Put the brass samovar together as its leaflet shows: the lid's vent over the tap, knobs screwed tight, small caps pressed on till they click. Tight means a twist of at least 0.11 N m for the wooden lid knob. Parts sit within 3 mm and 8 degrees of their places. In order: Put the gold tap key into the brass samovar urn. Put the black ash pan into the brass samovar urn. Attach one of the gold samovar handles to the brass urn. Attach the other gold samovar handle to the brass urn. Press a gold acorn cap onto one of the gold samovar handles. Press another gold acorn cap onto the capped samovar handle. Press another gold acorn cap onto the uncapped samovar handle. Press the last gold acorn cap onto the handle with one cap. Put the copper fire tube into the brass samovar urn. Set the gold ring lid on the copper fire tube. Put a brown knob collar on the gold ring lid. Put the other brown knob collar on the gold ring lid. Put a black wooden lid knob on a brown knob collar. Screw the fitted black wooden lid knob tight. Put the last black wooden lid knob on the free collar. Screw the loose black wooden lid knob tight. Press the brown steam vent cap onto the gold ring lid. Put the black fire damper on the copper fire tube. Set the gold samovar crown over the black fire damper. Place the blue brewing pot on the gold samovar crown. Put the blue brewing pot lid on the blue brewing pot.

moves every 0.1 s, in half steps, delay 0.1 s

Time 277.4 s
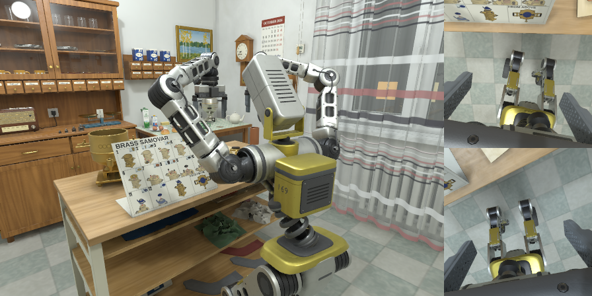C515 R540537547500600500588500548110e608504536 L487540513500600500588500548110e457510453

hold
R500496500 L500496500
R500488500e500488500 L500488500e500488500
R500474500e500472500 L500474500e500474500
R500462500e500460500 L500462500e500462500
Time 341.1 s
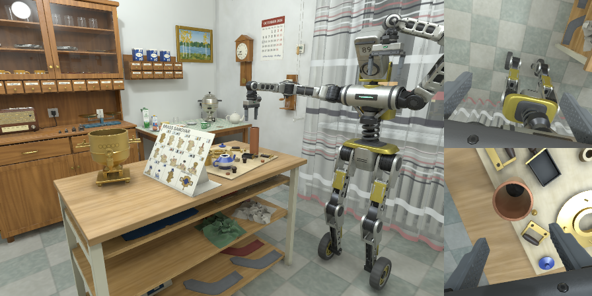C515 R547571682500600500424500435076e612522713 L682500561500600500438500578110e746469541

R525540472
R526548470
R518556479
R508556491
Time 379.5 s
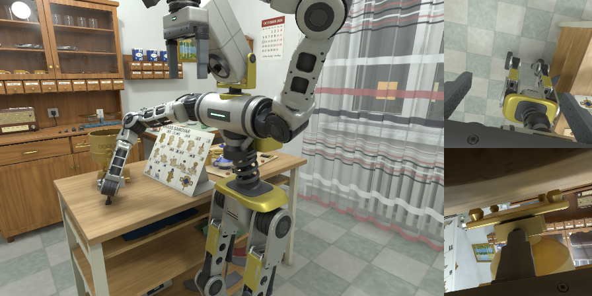C515 R367617545466521592406500465000e404548534 L480500402500600500439500579110e545469382

R490500528
R490500528
R490500528
R490500524
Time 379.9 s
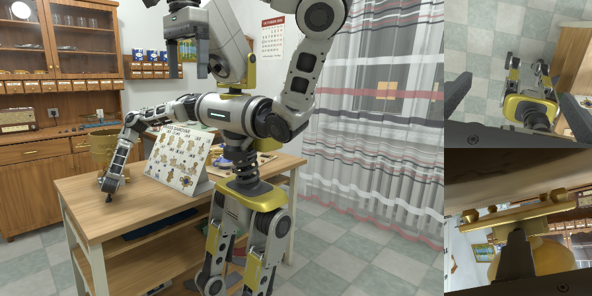C515 R365617551466521592406500465000e405547537 L480500402500600500439500579110e545469382

R491500520
R494500513
R496502509
R498502506
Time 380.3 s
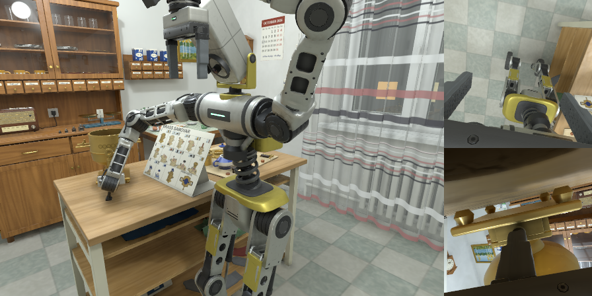C515 R364617554466521592406500465000e405546539 L480500402500600500439500579110e545469382

hold
hold
R506498485498500499500e495494491
R512496466
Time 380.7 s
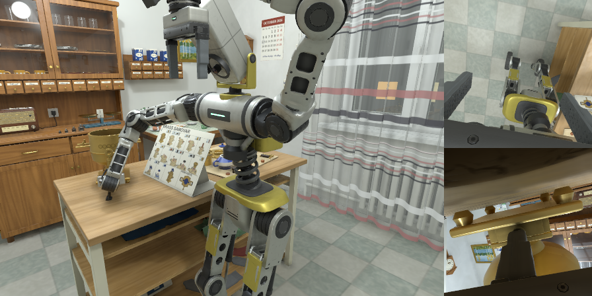C515 R364617554466521592406500465000e405546539 L480500402500600500439500579110e545469382

R517494446494500498500
R517492435491500496500
R509488423483500495500
R501482413475500491500
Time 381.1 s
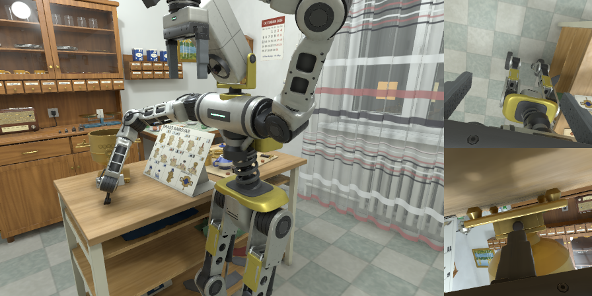C515 R367615543466527590406500465000e404545536 L480500402500600500439500579110e545469382

R495474406470500489500
R491468409467500486500
R493470431467500486500
R494476458466500488500
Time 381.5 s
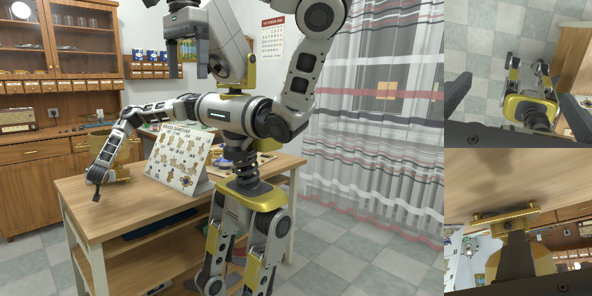C515 R366609524469549582406500465000e402540533 L480500402500600500439500579110e545469382

R496480474464500487500
R496480479464500487500
R495480481466500488500
R495480481466500488500
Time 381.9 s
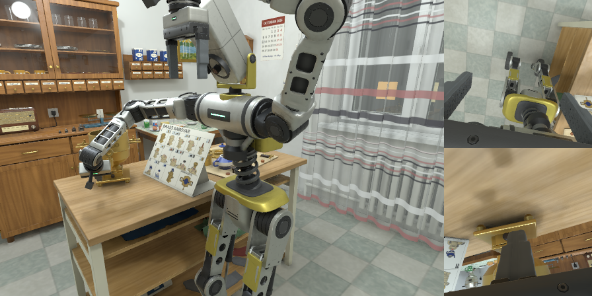C515 R365605518475571566406500465000e404535540 L480500402500600500439500579110e545469382

R496478483466500488500e513474536
R496474483466500488500e515476535
R496472483466500488500
R496472485464500487500
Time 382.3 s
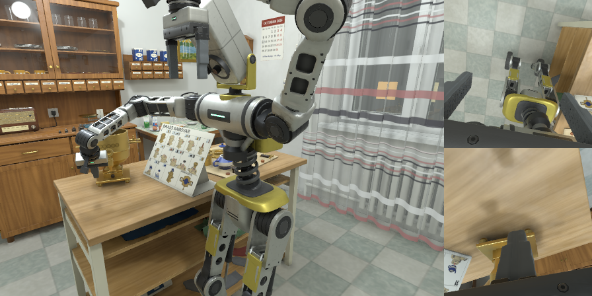C515 R364600514482587546406500465000e407531548 L480499402500600500439500579110e545469382

R496472485464500487500
R496472483466500488500
R495472482466500488500
R494472484467502486500
